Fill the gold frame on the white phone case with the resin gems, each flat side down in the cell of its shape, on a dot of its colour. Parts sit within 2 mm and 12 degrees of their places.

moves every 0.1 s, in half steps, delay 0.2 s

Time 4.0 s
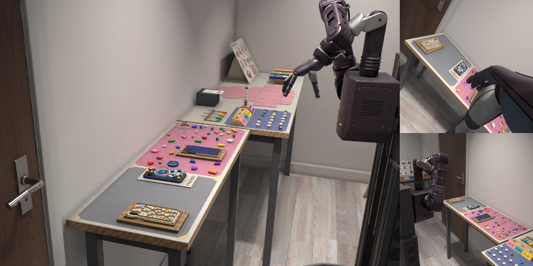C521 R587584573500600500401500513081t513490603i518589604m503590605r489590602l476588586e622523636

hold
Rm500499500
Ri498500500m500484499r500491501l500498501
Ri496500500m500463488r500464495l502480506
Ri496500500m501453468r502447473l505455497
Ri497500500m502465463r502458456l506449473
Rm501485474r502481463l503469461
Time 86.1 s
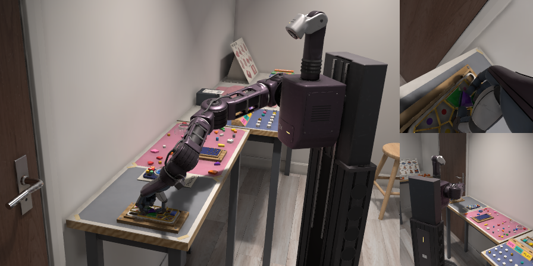C521 R473665525500600500400500506012t514521590i514556592m506536560r492534554l482533549e520606586

hold
R502498502
hold
hold
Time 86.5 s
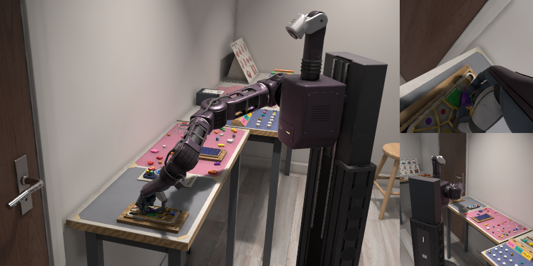C521 R473665525500600500400500506012t514521590i514556592m506536560r492534554l482533549e519606587

hold
hold
R502498498
hold
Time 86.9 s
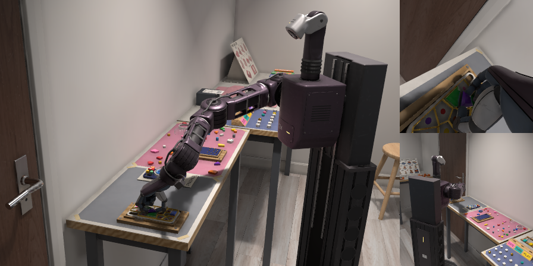C521 R473665525500600500400500506012t514521590i514556592m506536560r492534554l482533549e519606587

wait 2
Ri500499500
Ri500499500
Rt500498500i500502500
Rt500496500i500503499
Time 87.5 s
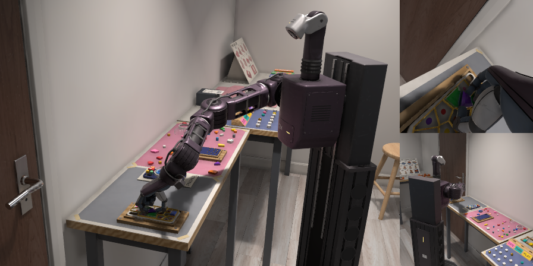C521 R473665525500600500400500506012t514521590i514556592m506536560r492534554l482533549e519606587

Ri500503500
Rt500499500i500503500m500500501
R502490500r500500501l500500501
R502474500m500500502
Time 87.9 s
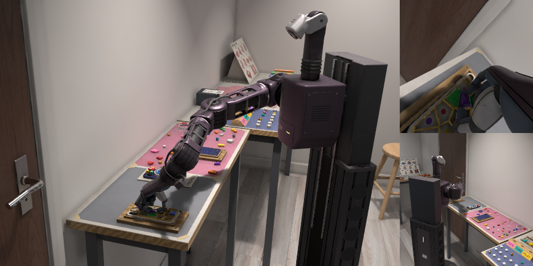C521 R473665525500600500400500506017t514518590i514559592m506536560r492534554l482533549e519606587

R501462515500494500500
R499458536500484500500r500500501
R494466570500472500500
R492482602500458500500e444462640
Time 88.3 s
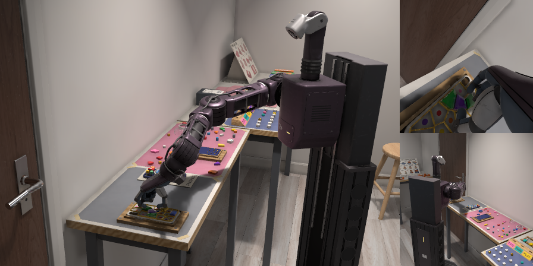C521 R473660527500600500400500503017t514518590i514560592m506536562r492534555l482533549e515602593

R494494623500450500500e454462658
R496500634500446498500e473484668
R493500635500444498500e493496670
R491498635500444500500e511492661
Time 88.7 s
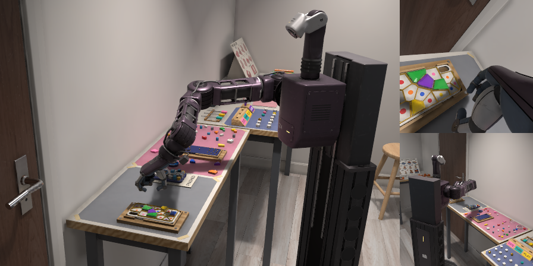C521 R471656548500600500404500473018t514518590i514560592m506536562r492534555l482533550e505596625

R491500635500444500500e526488648
R491502635500444498500e536488636
R492498631500444498500
R491498629500446500500
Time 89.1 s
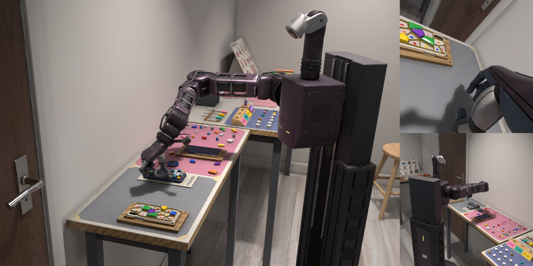C521 R469657576500600500422500437018t514518590i514560592m506536562r492534555l482533550e510594656

R491498627500446500500
R491500625500446500500
R492500621500448500500
R493498615500450500500
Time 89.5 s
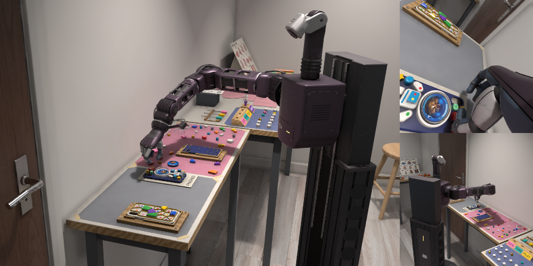C521 R467656604500600500452500412018t514518590i514560592m506536562r492534555l482533550e520596675

R495498599500456500500
R496498569502468500500
R498500538502480500500e502498500
R501500515
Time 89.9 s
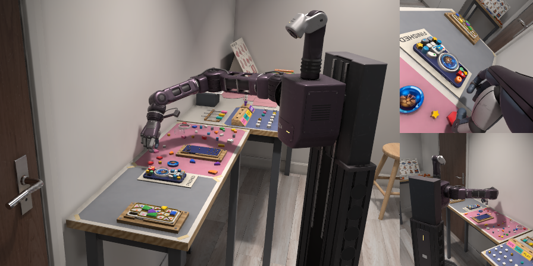C521 R465656625500600499480499402018t514518590i514560592m506536562r492534555l482533550e524600680

hold
hold
hold
hold
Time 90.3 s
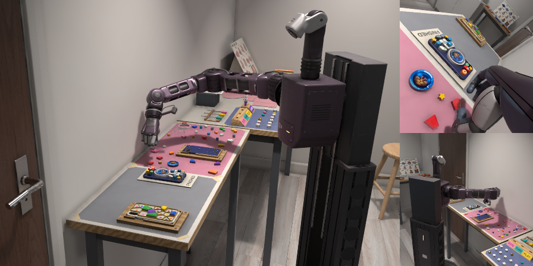C521 R465656630501600500488500401018t514518590i514560592m506536562r492534555l482533550e524599679

R501498496
hold
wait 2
B500499498
B499495489
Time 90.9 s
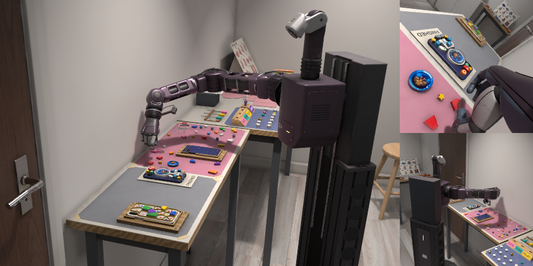C521 R464656630500600500488500401018t514518590i514560592m506536562r492534555l482533550e523599679

B497490475
B495484461
B493478450
B492474440
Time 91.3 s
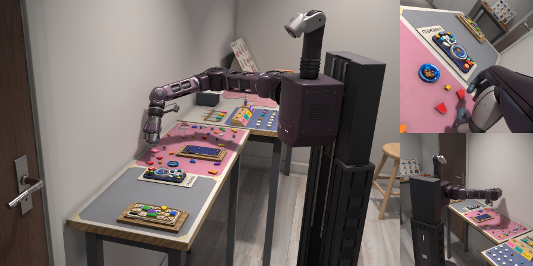C521 R467656644501600500481500402018t514518590i514560592m506536562r492534555l482533550e530599689

B491471432
B490470429
B490469429
R503498496 B490471431
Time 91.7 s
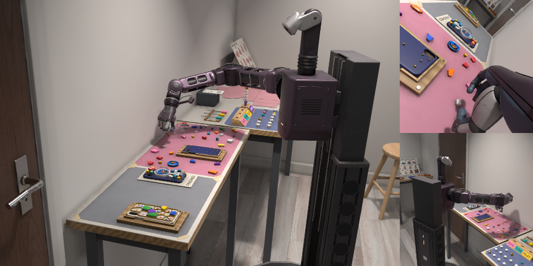C521 R482657685501600500462500407018t514518590i514560592m506536562r492534555l482533550e552599716

B491474437
B493477445
B495481456
B496487469
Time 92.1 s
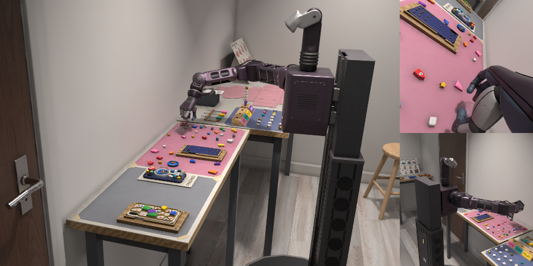C521 R503656720500600500445500416018t514518590i514560592m506536562r492534555l482533550e578599737

B498493484
hold
hold
hold
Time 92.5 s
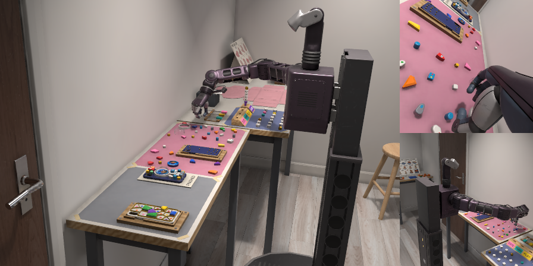C521 R511656730500600500440500420018t514518590i514560592m506536562r492534555l482533550e587599743

hold
hold
R493500507
R478504516
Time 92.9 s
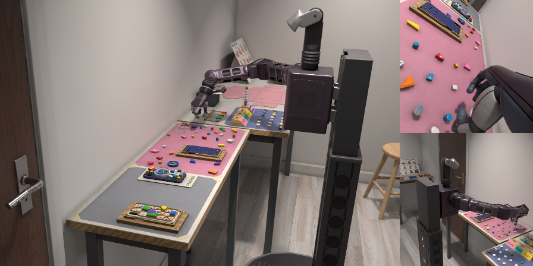C521 R511657730500600500440500420018t514518590i514560592m506536562r492534555l482533550e586599743

R468516526
R464530529
R476532520
R490530508
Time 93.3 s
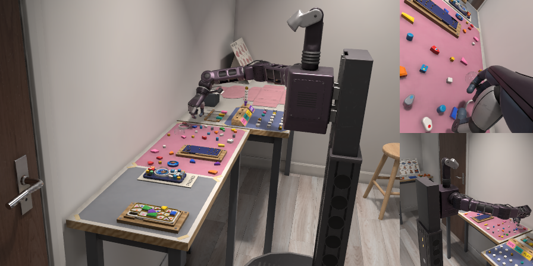C521 R505660735501600499440500420018t514518590i514560592m506536562r492534555l482533550e579602739

R498516502
hold
hold
hold
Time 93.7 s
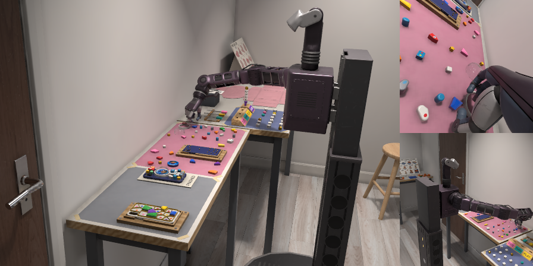C521 R503664736500600500440500420018t514518590i514560592m506536562r492534555l482533550e576605737

R503518496500496500500t500501500i500498499
R503538495m500500499r500500499l500500499
R501538494i500499500m499500500r500499500l500499500
R498522498502500502500t500501500m500500499r500500499l500500499
R500510498t500500501m500500501r500500501l500500501
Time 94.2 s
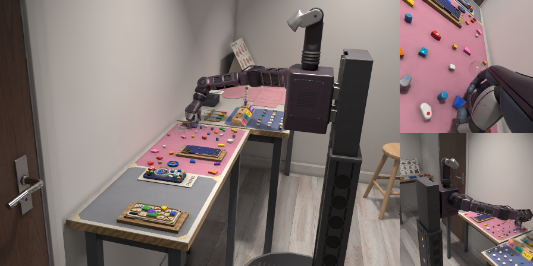C521 R503669736501600499442500419016t514519590i514559591m506536562r492534555l482533549e574608736

Rt500501500
hold
hold
Rt500505500i500495500
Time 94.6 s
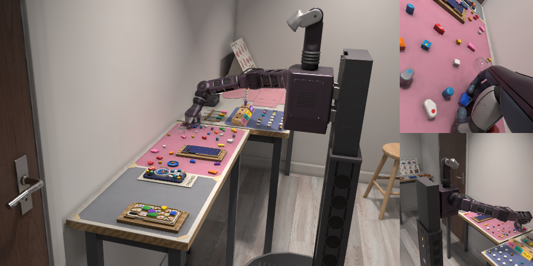C521 R503672736500600500442500419015t514520590i514559591m505536562r492534556l482533550e574609736

hold
Ri500495500
Ri501495500
Rt500502500i500497500
Rt500498499i500500499m500500499r500500499l500500499
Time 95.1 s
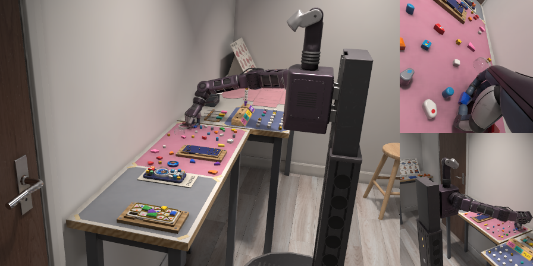C521 R503672736500600500442500419008t514524591i515554592m505536563r492534556l482533550e574609736

Rm500500498
Rt500500499i500498499r500500498
Rl501500499
Rm500500499
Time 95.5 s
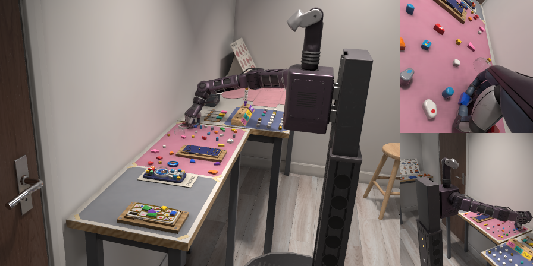C521 R503672736500600500442500419010t514523590i515553591m505536561r492534555l482533549e574609736

hold
R502494498
R501478496
R500460492500502500500
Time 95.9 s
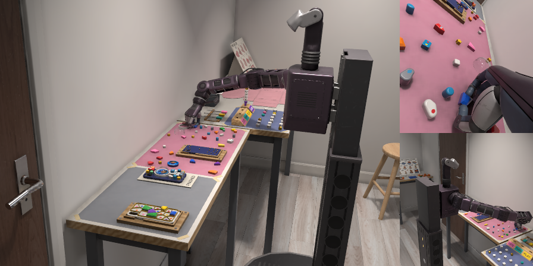C521 R503671736500600500442500419009t514523590i515553591m505536560r492534554l482533549e574609736

R496440477500510500500e519460518
R495432456500520498500
R488444426500534498500
R483468403500546500500
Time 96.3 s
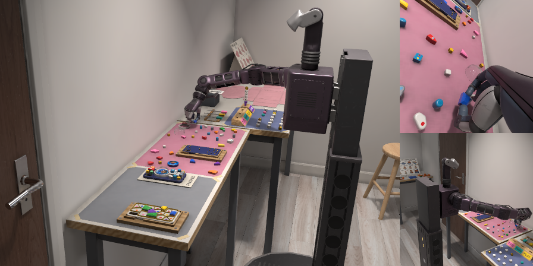C521 R502661731500600500436500423009t514523590i515553591m505536560r492534554l482533549e578602739

R481486392500552500500
R483494393498552500500
R483498393498550502500
R482498394498550500500
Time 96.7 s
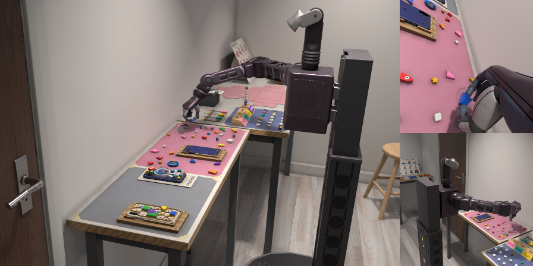C521 R498656711501600501414501449009t514523590i515553591m505536560r492534554l482533549e579594740

R482498398498548500500
R481498402500548502500
R484498417500542502500
R489498443500530502500
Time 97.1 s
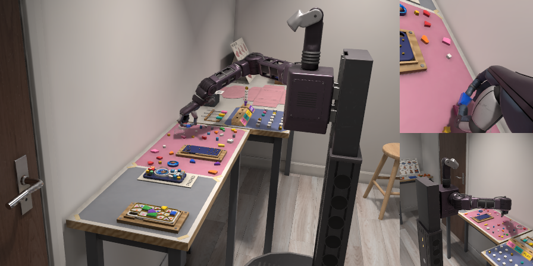C521 R495657690501600500402501481009t514523590i515553591m506536560r492534554l482533549e568592733

R494498468500518502500
R498498487
hold
hold
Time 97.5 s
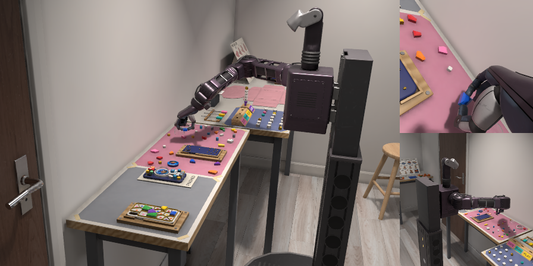C521 R493656682500600500400500496009t514523590i515553591m505536560r492534554l482533549e563593729

hold
hold
B500506505
B500516514
B500527524
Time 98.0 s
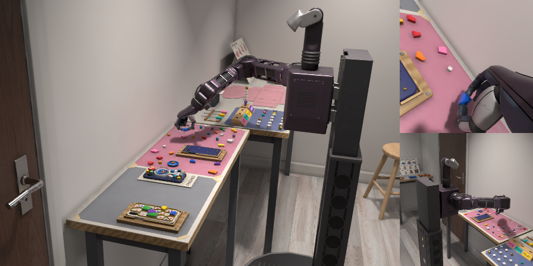C521 R492656681499600500400499496009t514523590i515553591m506536560r492534554l482533549e562594728

B500537534
B500546542
B500554548
B499560553
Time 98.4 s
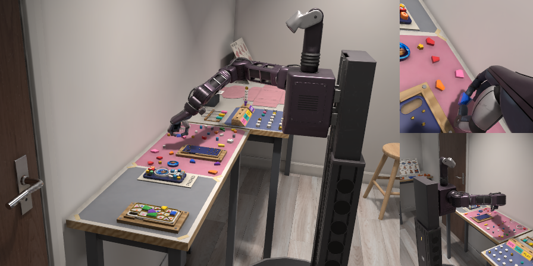C521 R483656653500600500401500486009t514523590i515553591m505536560r492534554l482533549e548593707

B499563557
B498565560
B498565560
B499563557
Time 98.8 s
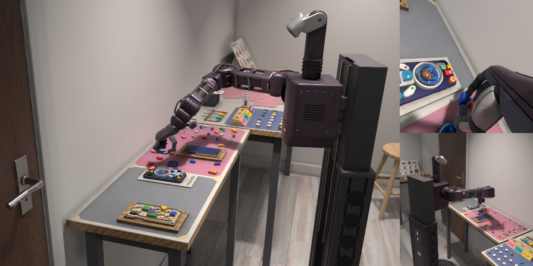C521 R474656603500600500405500469009t514523590i515553591m506536560r492534554l482533549e529593667

B499560554
B499556550
B499547543
B500538535
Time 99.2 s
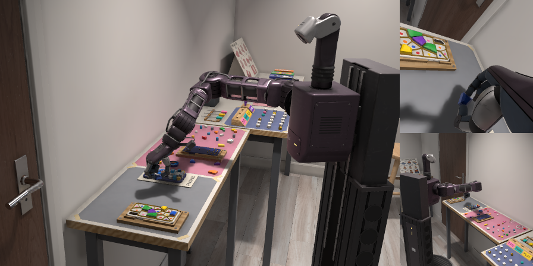C521 R474656553500600500411500454009t514523590i515553591m506536560r492534554l482533549e517593626

B500529526
B501519517
B500508508
hold
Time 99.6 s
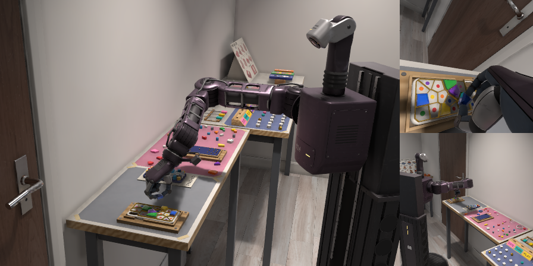C521 R478656527500600500416500446009t514523590i515553591m505536560r492534554l482533549e514593604

hold
hold
hold
hold
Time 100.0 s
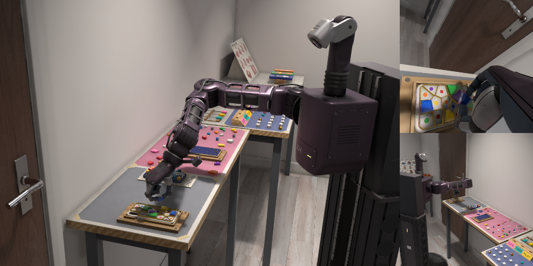C521 R478656528500600499416499446009t514523590i515553591m505536560r492534554l482533549e514594604

hold
hold
R500506500
R500516500
R500520500500502500500
